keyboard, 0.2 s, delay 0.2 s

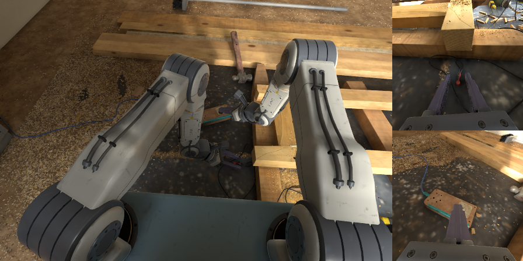R 115 706 597, -51 62 60, 76 -1 65, 0. L 162 762 369, 77 64 6, 8 0 -100, 36. Camera 779, 0 82 57, 100 0 0

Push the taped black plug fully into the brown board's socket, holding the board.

L> x36
